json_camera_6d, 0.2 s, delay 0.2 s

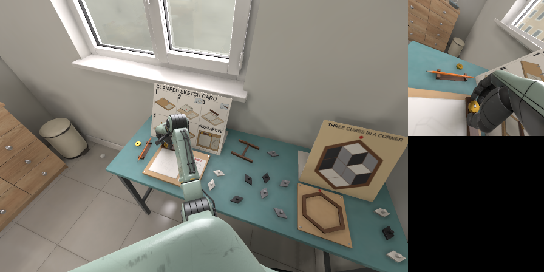R -196 41 906, 1 66 75, -64 -57 51, 34, tips 19 30 148, 31 82 150, 8 83 150, -14 48 79. Base. Head 68 48. Camera 1500, 0 -67 -74
{"arm": {"position": [-0.196, 0.041, 0.906], "rotation": [-0.768, 0.483, -0.419, -0.640, -0.571, 0.514], "gripper": 0.034, "thumb": [0.019, 0.030, 0.148], "index": [0.031, 0.082, 0.150], "middle": [0.008, 0.083, 0.150], "ring": [-0.014, 0.048, 0.079]}, "base": [0.000, 0.000, 0.000], "head": [1.188, 0.838]}

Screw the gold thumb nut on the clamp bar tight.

{"arm": {"position": [-0.197, 0.040, 0.907], "rotation": [-0.276, 0.715, -0.642, -0.961, -0.204, 0.185], "gripper": 0.025, "thumb": [0.019, 0.034, 0.149], "index": [0.031, 0.076, 0.150], "middle": [0.008, 0.078, 0.150], "ring": [-0.014, 0.048, 0.079]}, "base": [0.000, 0.000, 0.000], "head": [1.187, 0.838]}
